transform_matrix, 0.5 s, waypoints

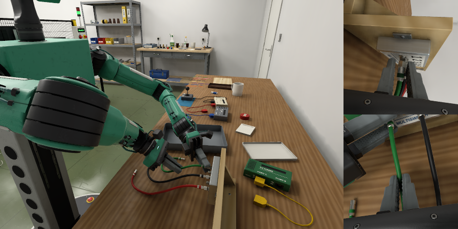R 559 6 51, 78 11 -61, 3 -99 -14, 6. L 655 11 80, 58 -79 -22, 0 -27 96, 18. Base. Camera 694 -524 511, -26 87 -41, 96 29 0
right matrix: 0.619 0.029 0.785 0.559 -0.092 -0.990 0.109 0.006 0.780 -0.140 -0.610 0.051; gripper: 0.006
left matrix: 0.818 -0.005 0.576 0.655 0.553 -0.269 -0.788 0.011 0.159 0.963 -0.217 0.080; gripper: 0.018
base: 0.000 0.000 0.000

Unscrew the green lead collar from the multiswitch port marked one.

right matrix: 0.617 0.029 0.787 0.559 -0.093 -0.990 0.109 0.006 0.782 -0.141 -0.608 0.051; gripper: 0.003
left matrix: 0.817 -0.008 0.576 0.652 0.308 -0.839 -0.448 0.009 0.487 0.543 -0.683 0.081
